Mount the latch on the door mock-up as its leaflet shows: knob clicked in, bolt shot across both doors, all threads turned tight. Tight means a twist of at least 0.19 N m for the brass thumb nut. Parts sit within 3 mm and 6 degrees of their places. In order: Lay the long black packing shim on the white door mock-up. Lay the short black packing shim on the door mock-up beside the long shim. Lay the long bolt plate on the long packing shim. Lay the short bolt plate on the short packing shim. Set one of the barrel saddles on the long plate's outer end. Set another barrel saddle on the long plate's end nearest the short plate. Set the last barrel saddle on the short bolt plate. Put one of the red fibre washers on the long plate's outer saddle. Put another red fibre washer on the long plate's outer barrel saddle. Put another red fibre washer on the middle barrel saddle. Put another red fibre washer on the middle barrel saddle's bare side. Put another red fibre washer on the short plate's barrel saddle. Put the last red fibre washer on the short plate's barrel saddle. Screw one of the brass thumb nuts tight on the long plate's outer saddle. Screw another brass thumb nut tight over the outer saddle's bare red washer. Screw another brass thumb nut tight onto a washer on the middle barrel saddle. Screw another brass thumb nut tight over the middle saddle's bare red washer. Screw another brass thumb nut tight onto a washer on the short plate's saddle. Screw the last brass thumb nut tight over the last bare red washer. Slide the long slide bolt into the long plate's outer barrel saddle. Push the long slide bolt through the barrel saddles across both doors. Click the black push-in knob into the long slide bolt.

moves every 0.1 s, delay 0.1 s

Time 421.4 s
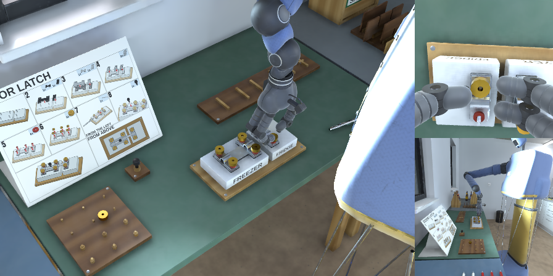C545 R543757511499600500423500436025t500475659i515522660m485522660e588633600

R455490475500482499500e448497484
R450493473500477500500e446497480
R450497472500474500500e447499477
R450497472500473500500e450499476
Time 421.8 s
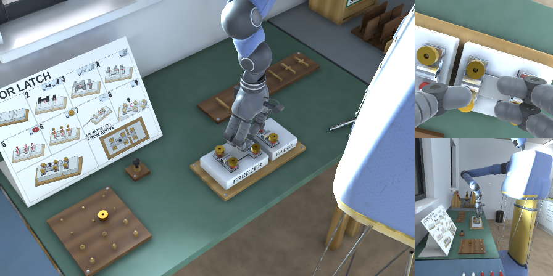C545 R523755500500600500447500415025t500475659i515523660m485523660e564632592

R450498472500474501500e453498475
R450498472500474501500
R449499472500474501500
R449499473500474501500
